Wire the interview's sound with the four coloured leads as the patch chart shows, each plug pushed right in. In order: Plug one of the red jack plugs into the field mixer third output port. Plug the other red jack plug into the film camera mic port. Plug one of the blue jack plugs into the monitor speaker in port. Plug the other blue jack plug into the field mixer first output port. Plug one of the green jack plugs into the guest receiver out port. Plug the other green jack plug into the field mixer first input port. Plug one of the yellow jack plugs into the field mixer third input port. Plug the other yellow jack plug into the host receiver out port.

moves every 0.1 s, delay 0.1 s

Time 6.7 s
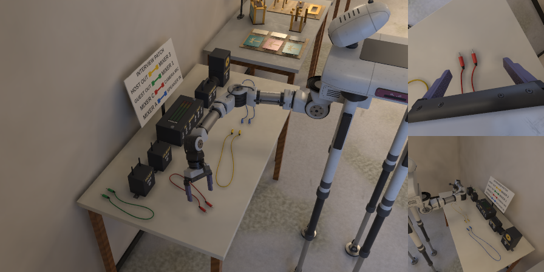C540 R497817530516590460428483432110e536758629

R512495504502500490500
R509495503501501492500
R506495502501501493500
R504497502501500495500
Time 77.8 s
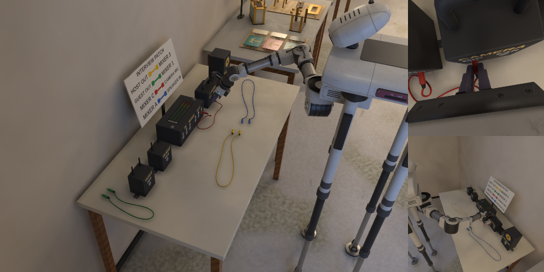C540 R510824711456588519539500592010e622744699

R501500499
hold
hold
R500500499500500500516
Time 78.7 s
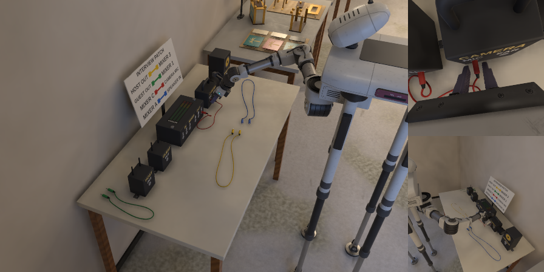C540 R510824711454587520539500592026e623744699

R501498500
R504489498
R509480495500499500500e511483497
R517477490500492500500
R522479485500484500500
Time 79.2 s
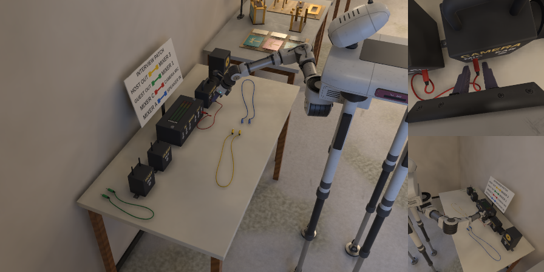C540 R512820710454587520539500592026e625741698

R526485481500475500500
R527491479500469500500
R527496478499466499500
R525498478499465499500e527520498
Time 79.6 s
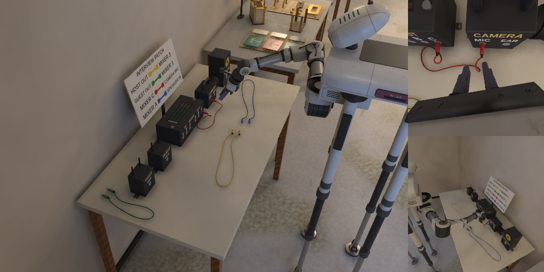C540 R523813702450586502503500600026e642742697

R523500477500465500500e521521498
R523502478500465500500e514524499
R523504479500465500500e510523499
R522504479500465500500e504521500
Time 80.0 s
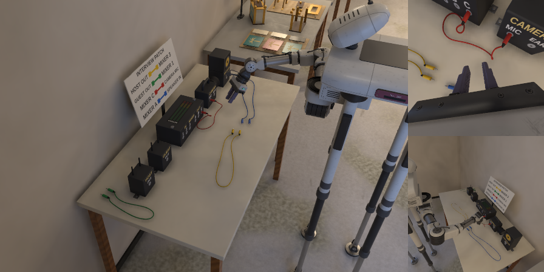C540 R533813693455587478455500589026e649750696

R522507479500465500500e499518501
R521507479500465500500e494513502
R521512479500465499500e493513502
R520513480500465499500e491514502
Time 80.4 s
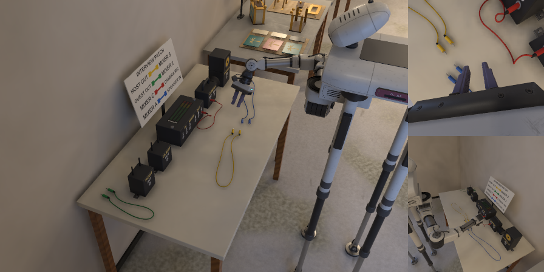C540 R541815686468587461422500563026e649755696

R518515482500469500500e491512502
R516519485500474500500e491509502
R511521490500482499500e491508502
R506517494500489499500
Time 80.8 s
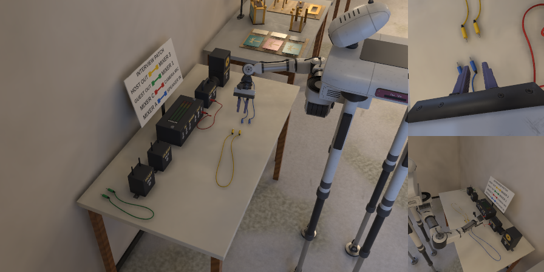C540 R549822678488587452403500523026e646761697

R503512497
hold
hold
hold
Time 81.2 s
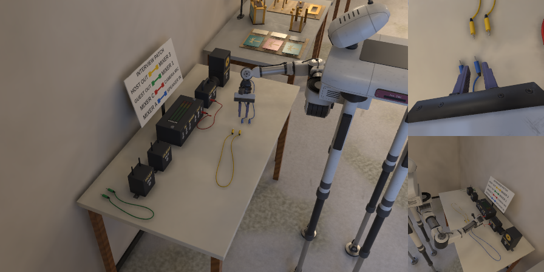C540 R551827677493587451401500514026e644763697

R500505499500498500500
R500510498500496500500
R499513498
R499512499500498500500
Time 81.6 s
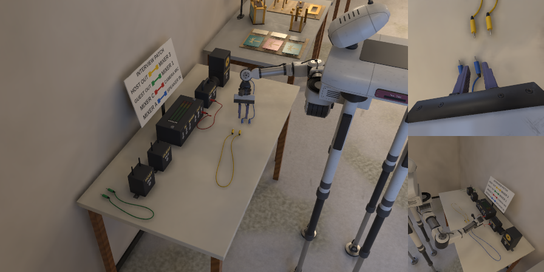C540 R550829676495587450401500510026e643764697

R500510500
R500508501
R500506500
R500505500
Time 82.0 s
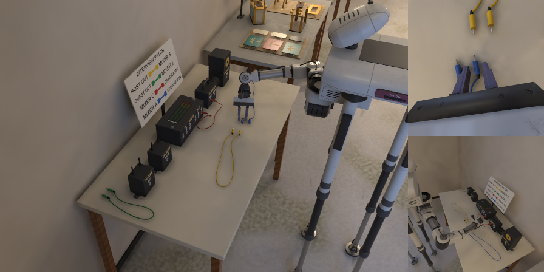C540 R550833676496587450400500509026e642766697

hold
R500502500500500500474
hold
hold
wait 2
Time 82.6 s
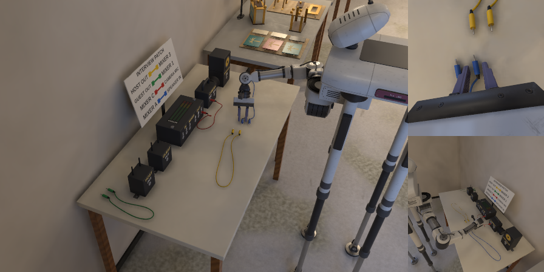C540 R550834676496587450400500509026e642767697

hold
hold
hold
R500493500e500492501
R500483502500501500500
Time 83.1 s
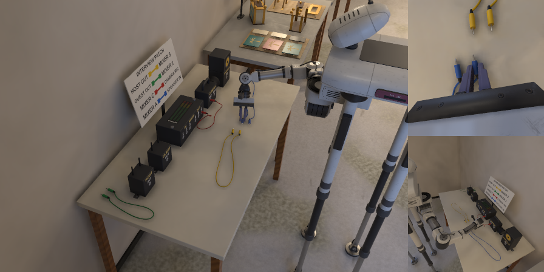C540 R550834676496587450400500509011e642767697

R500475513500508500500
R501475527500517500500
R501478542500527501500e523489495
R501482552500533501500e524490494
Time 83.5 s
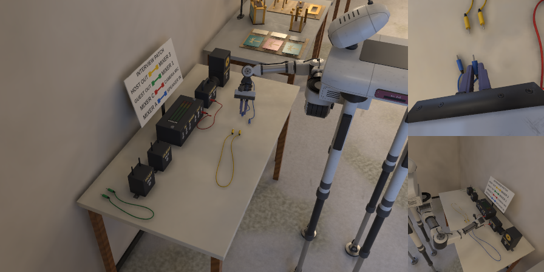C540 R550823686485587452405500530010e648761696

R501486557500536500500e522489494
R501489557500536500500e517491495
R500491557500536500500
R499492558501536500500
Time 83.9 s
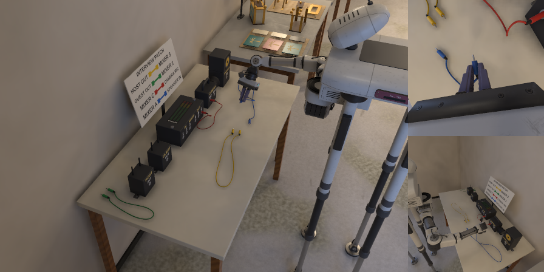C540 R550818709464586465432500573011e655758694

R499495558501536500500e506491498
R499496558501535500500e501490500
R498498558500536500500e495489502
R497500559501536500500e491490503
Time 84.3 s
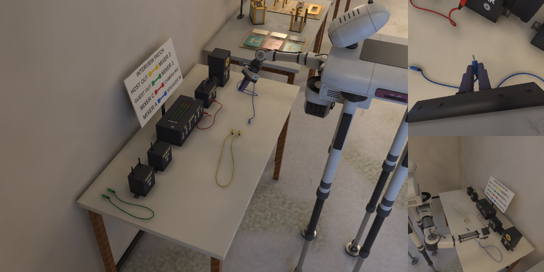C540 R550817730453587484469500595011e656755694

R495503559501536500500e485491505
R494505558501535500500e478492507
R491509553501531500500e475493506
R490513544501525500500e472499507
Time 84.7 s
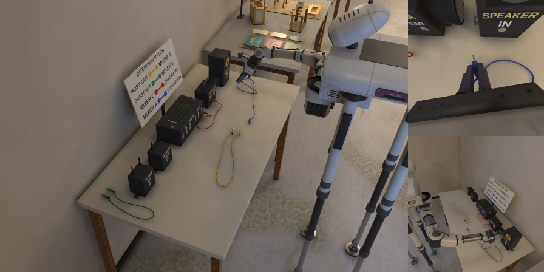C540 R548818754451587509519501598011e650752696

R489515530501516500500e475504506
R490515518501509500500e481506504
R494511507
hold
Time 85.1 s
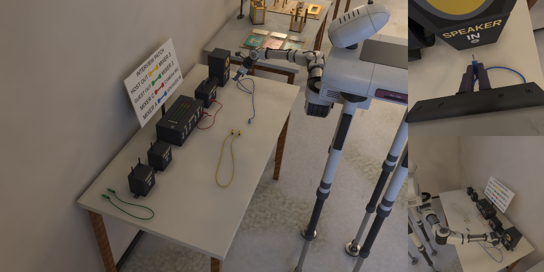C540 R543824765454587520540500592011e639753698

hold
hold
R499500500
hold
R499500501
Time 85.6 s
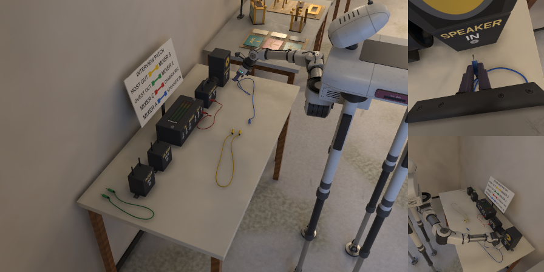C540 R543824765454587520539500592011e639753698

R498500502
R496500503
R496500504
R496500504
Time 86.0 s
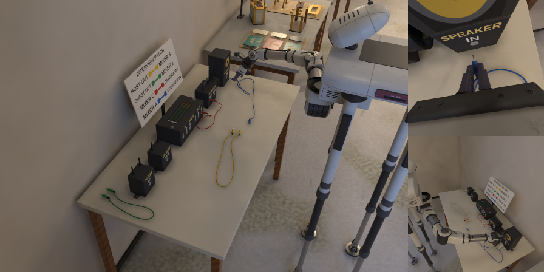C540 R542824766454587520539500592011e637754699

R496500504
R496500504
R496500504
R496500504
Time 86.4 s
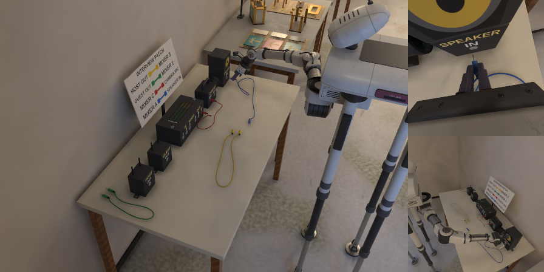C540 R541824768454587520539500592011e636755699

R497500504
R496500503
R495500503
R494500503
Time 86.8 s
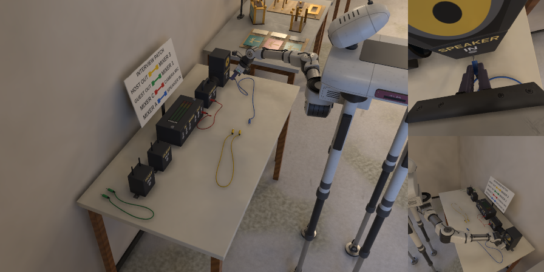C540 R539824769454587520539500592011e633756699

R495500502
R495500502
R494500502
R494500503
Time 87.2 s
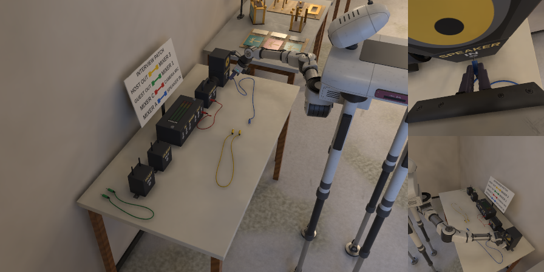C540 R537824770454587520539500592011e630757699

R494500503
R493500503
R492500503
R492500504
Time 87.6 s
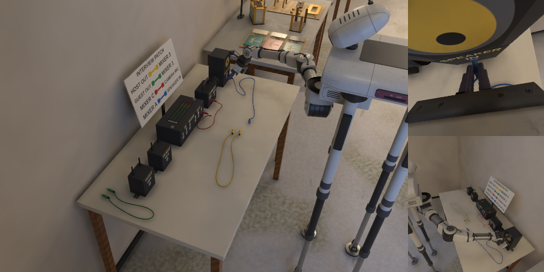C540 R536824771455587519539500592011e628757699

R492500504
R491500504e492498500
hold
R491500504
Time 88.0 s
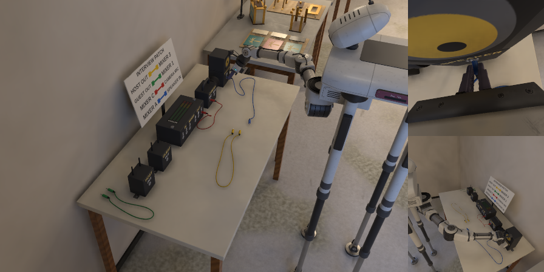C540 R535824771455588518539501592011e626757699

hold
hold
R495500502
R499500500
R500500499
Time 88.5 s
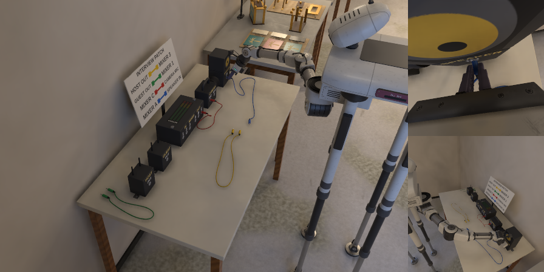C540 R535824771455587519539500592011e626756699

hold
hold
R500500500500500500516
R499500500
hold
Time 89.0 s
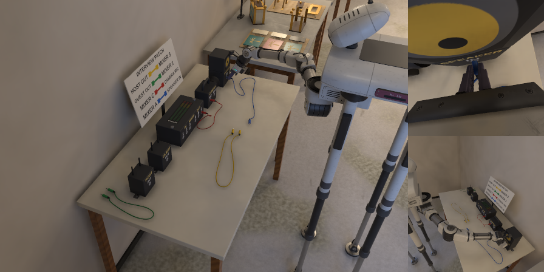C540 R535825771454587520540500592011e628756699

hold
R501498500
R505489498
R509480495500499500500
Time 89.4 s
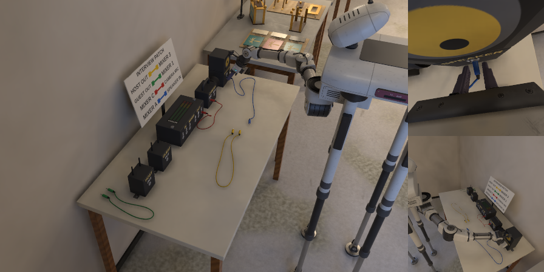C540 R535824771454587520540500592027e628756699

R514477484500493500500
R517481470499486500500e534488495
R518486455499477500500e538492494
R518490443499469500500e539498492
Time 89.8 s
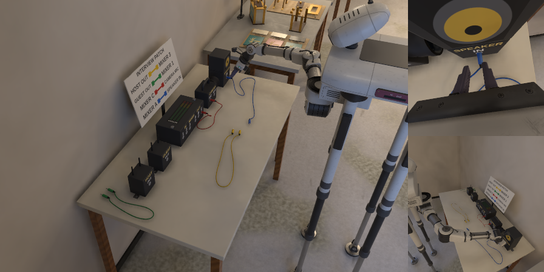C540 R541815762452587514527500596027e641751698

R517495437500465500500
R515498435499464500500
R513500435499463500500e521510494
R513502435499463500500e517509496
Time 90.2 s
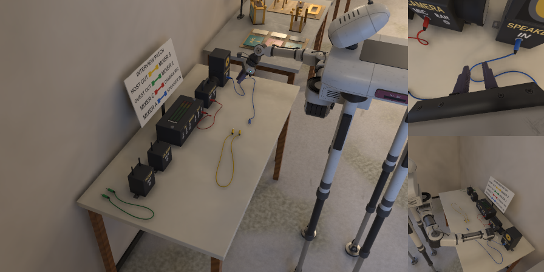C540 R547813741450587494486499599027e652753695

R513503435499463500500e512509496
R513506435499463499500e508509497
R512507436499463500500e503506499
R511508436499463500500
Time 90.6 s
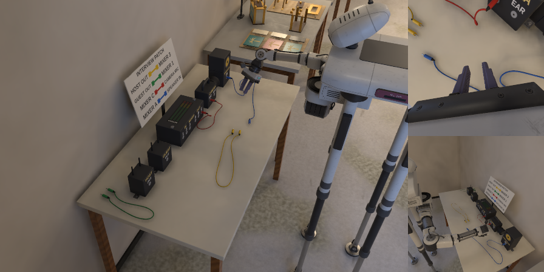C540 R553814712462587468434499576027e658756693

R511511436499463500500
R511514438499464499500e491510503
R509517446499469499500e489507504
R508518456499475500500e491507503
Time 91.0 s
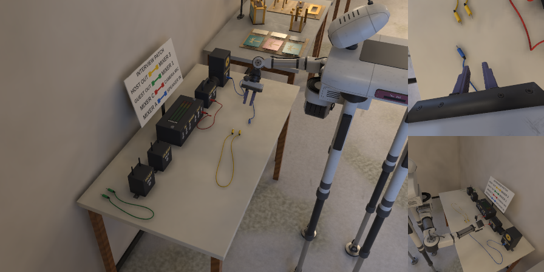C540 R558818689480587455408500540027e657759693

R505519471499483500500e493511502
R503517483500490500500e495508501
R501512493
hold
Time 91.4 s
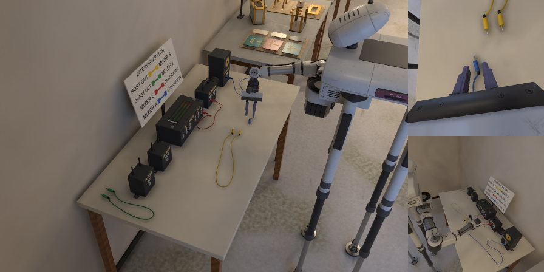C540 R560826676493587451401500514027e654762694

R500500500500500500500
hold
R500501500
R500505500500498500500
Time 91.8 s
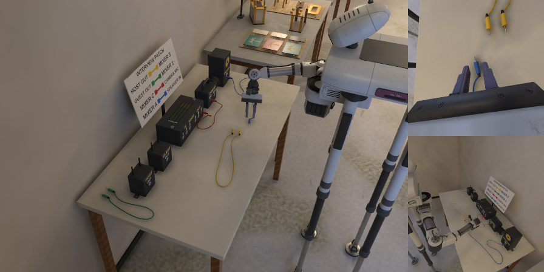C540 R560827676493587451401500513027e653763694

R500510500500497500500
R500512500500497500500
R500512500500498500500
R500510500
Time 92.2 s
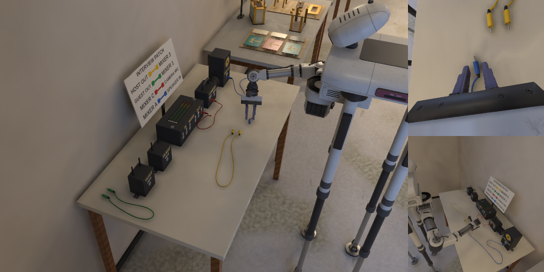C540 R560831676495587450400500510027e652766695

R500508500
R500506500
R500505500
hold
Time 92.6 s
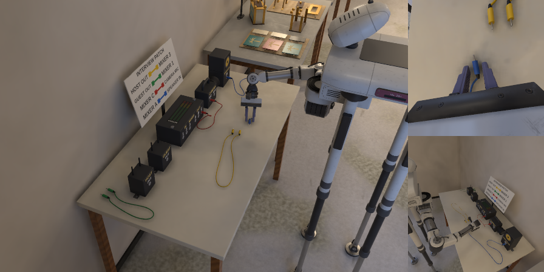C540 R560834676495587450400500509027e652767694

hold
R500502500500500500474
hold
hold
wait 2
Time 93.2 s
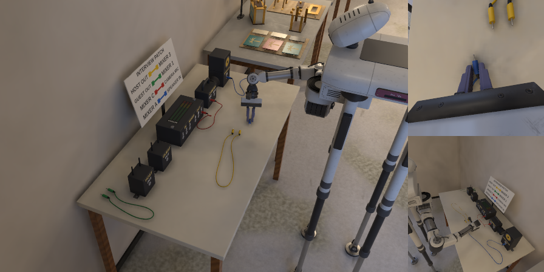C540 R560834676496587450400500509011e652767694

hold
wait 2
R499492499e500493501
R498482499500501500500e502489501
R491475497500509500500e501487501
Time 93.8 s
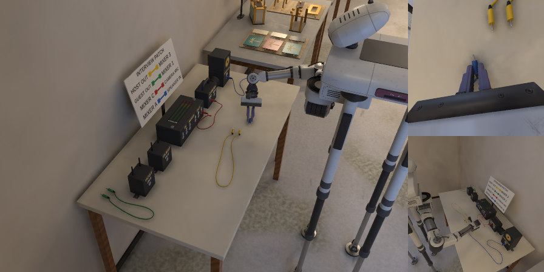C540 R560832676495587450400500509010e652766695

R482475493500518500500e504488500
R472478490500527500500e503490500
R466482488500532500500e499490501
R463487488500535501500e495487502
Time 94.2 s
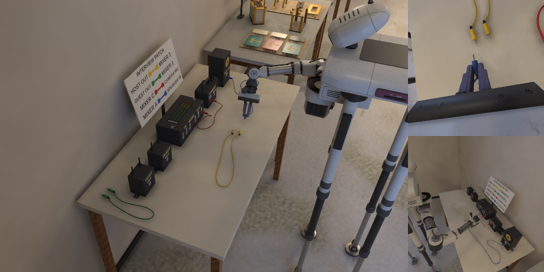C540 R550821672479587455409500542010e652760695

R462489487500536501500
R462491488499536501500
R462491488499536500500
R462495488500536500500
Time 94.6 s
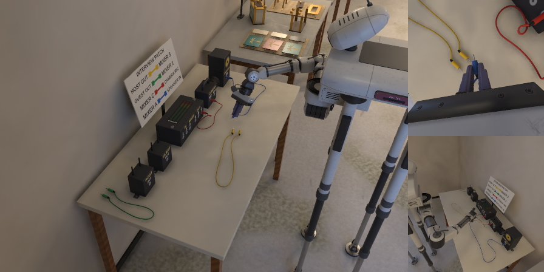C540 R536818667462587468436500577010e649755696

R461496488500536500500
R460498488500536501500
R459500489500536500500
R458502489500536500500
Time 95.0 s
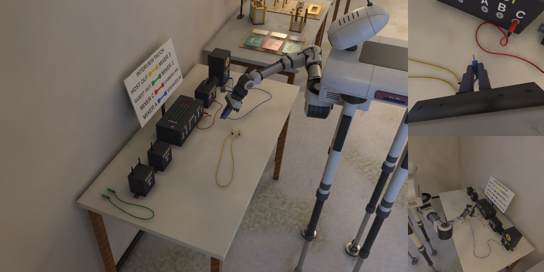C540 R520817662451587491481500598010e635745698

R457505491500536500500
R459510493500532501500
R464514496500526501500
R473515499500518500500
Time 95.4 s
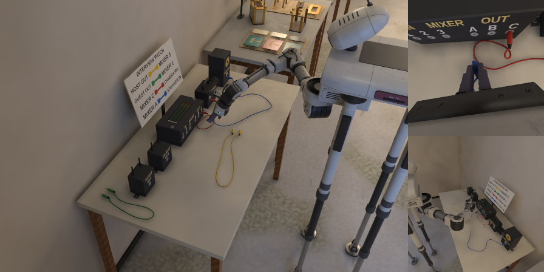C540 R503819659452587514527500596010e610748698

R482514501500510500500
R491509502
hold
hold
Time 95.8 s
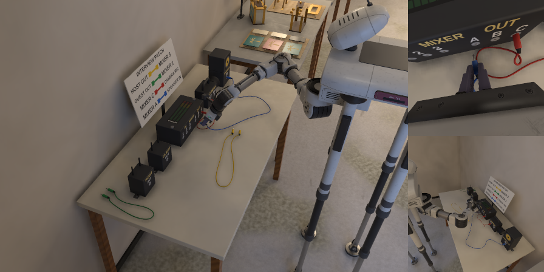C540 R497824659454587520539500592010e598753695

hold
R500500501
R498500503
R497500504
R497500504
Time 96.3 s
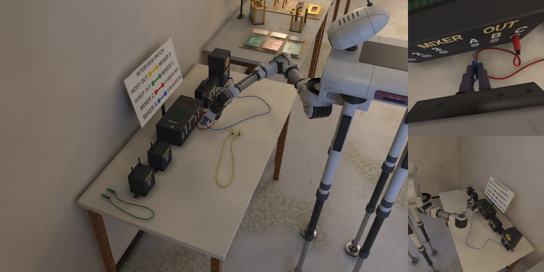C540 R496824660454587520539500592010e598753695

R497500504
R497500505
R497499505
R497499505
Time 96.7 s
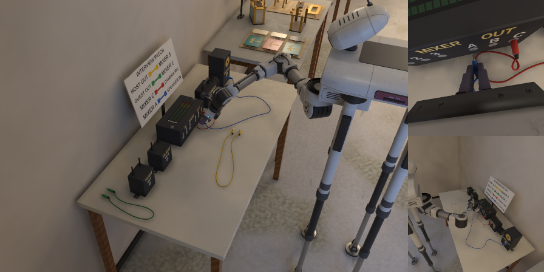C540 R495824662454587519539500592010e598753695

R496499504
R496500503
R495500502
R495500502
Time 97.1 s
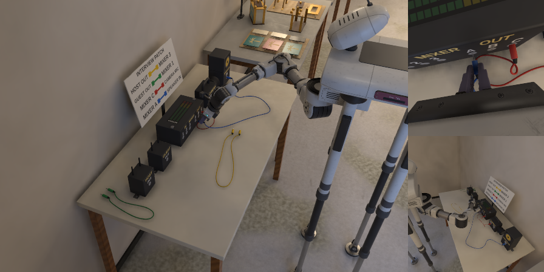C540 R494824663454587519539500592010e598754695

R494500502
R494500503
R494500503
R493500504
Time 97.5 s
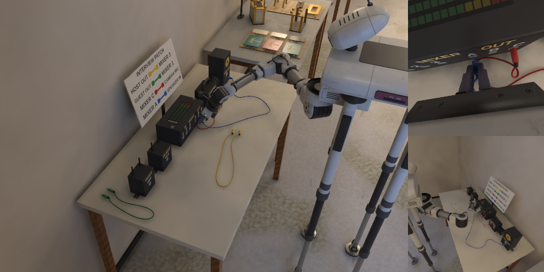C540 R492824664455587519539500592010e596754695

R492500504
R491500505
R490500505e495497498
R489500506e495497498
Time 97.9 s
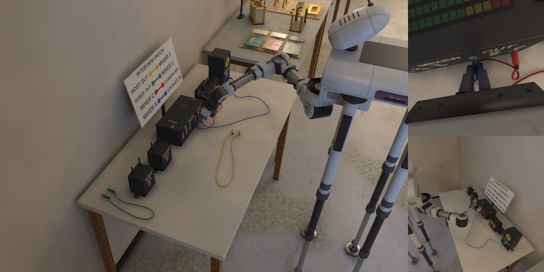C540 R491824664456588519539500592010e595754694

R489500506e497499499
Re497501499
hold
hold
R496500502
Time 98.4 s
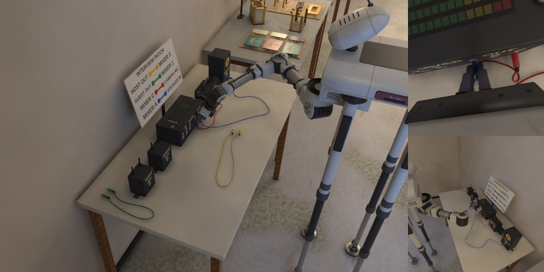C540 R490824664456588518539500592010e594753694

R500500500
R501500500
hold
hold
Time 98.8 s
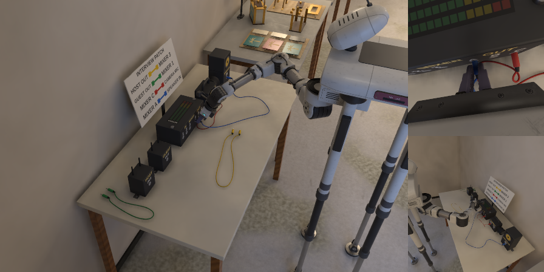C540 R490824664454587519539500592010e595753695

R500500500500500500516
hold
hold
hold
hold
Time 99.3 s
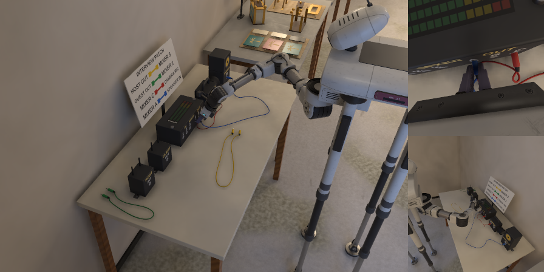C540 R490824664454587519539500592017e595754695

hold
R502494499
R506484497
R512478495
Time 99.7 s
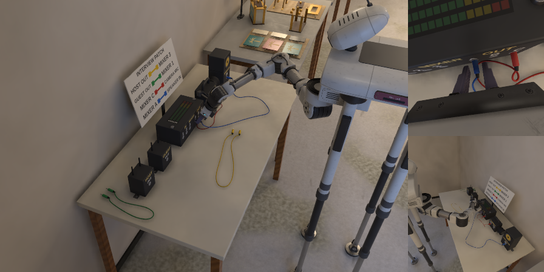C540 R491823664454587519539500592026e596753695

R519481492
R524488489e515488503
R526494488
R525498489
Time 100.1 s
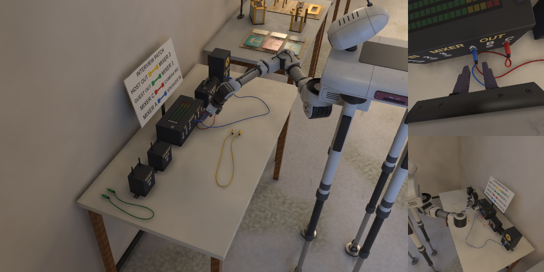C540 R499816661454587520539500592026e601749696

R520501491
R513502495
hold
hold
